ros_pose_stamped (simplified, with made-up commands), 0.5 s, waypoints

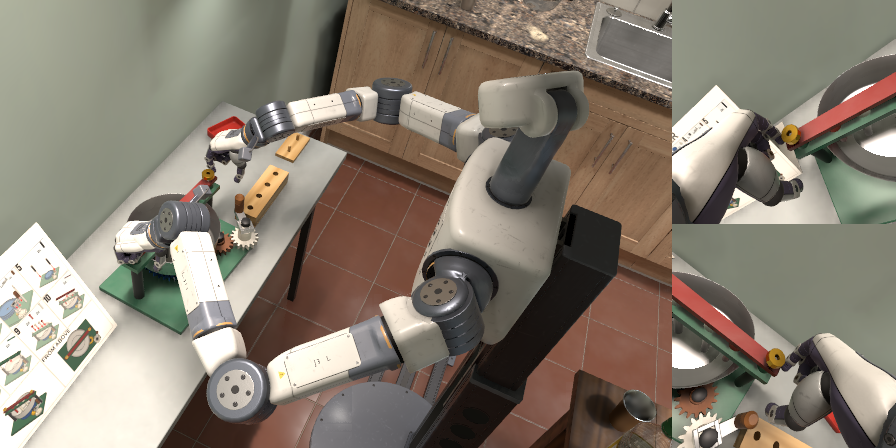R 640 -110 194, 0 0 -100, 100 2 0, 31, tips 14 14 124, 15 77 126, 6 44 74, -10 41 66, -21 39 59. L 654 199 195, 0 0 -100, -100 -3 0, 34, tips 15 -15 124, 14 -83 125, 7 -43 74, -10 -40 66, -21 -39 60. Base. Camera 155 828 1227, 14 -66 -74, -91 -38 17
right_pose: {position: {x: 0.6397, y: -0.1097, z: 0.1945}, orientation: {x: 0.699, y: 0.715, z: 0.000, w: 0.001}}
right_gripper: {position: 0.0309}
right_thumb: {thumb_x: 0.0145, thumb_y: 0.0144, thumb_z: 0.1240}
right_index: {index_x: 0.0151, index_y: 0.0769, index_z: 0.1256}
right_middle: {middle_x: 0.0064, middle_y: 0.0437, middle_z: 0.0741}
right_ring: {ring_x: -0.0095, ring_y: 0.0407, ring_z: 0.0660}
right_little: {little_x: -0.0214, little_y: 0.0387, little_z: 0.0593}
left_pose: {position: {x: 0.6536, y: 0.1992, z: 0.1949}, orientation: {x: -0.717, y: 0.697, z: -0.001, w: 0.001}}
left_gripper: {position: 0.0335}
left_thumb: {thumb_x: 0.0150, thumb_y: -0.0146, thumb_z: 0.1244}
left_index: {index_x: 0.0141, index_y: -0.0828, index_z: 0.1252}
left_middle: {middle_x: 0.0066, middle_y: -0.0434, middle_z: 0.0740}
left_ring: {ring_x: -0.0100, ring_y: -0.0403, ring_z: 0.0658}
left_little: {little_x: -0.0210, little_y: -0.0392, little_z: 0.0595}
base: {forward: 0.0000, left: 0.0000, turn_left: 0.000}

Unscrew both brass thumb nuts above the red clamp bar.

right_pose: {position: {x: 0.6695, y: -0.0884, z: 0.1951}, orientation: {x: 0.699, y: 0.715, z: 0.000, w: 0.002}}
right_gripper: {position: 0.0317}
right_index: {index_x: 0.0150, index_y: 0.0790, index_z: 0.1252}
right_middle: {middle_x: 0.0064, middle_y: 0.0439, middle_z: 0.0736}
right_ring: {ring_x: -0.0095, ring_y: 0.0407, ring_z: 0.0656}
right_little: {little_x: -0.0212, little_y: 0.0387, little_z: 0.0594}
left_pose: {position: {x: 0.6509, y: 0.1614, z: 0.1956}, orientation: {x: -0.716, y: 0.698, z: -0.001, w: 0.001}}
left_gripper: {position: 0.0310}
left_thumb: {thumb_x: 0.0150, thumb_y: -0.0147, thumb_z: 0.1244}
left_index: {index_x: 0.0146, index_y: -0.0772, index_z: 0.1252}
left_middle: {middle_x: 0.0066, middle_y: -0.0434, middle_z: 0.0741}
left_ring: {ring_x: -0.0101, ring_y: -0.0403, ring_z: 0.0658}
left_little: {little_x: -0.0207, little_y: -0.0392, little_z: 0.0596}
base: {forward: -0.0001, left: 0.0000, turn_left: 0.000}
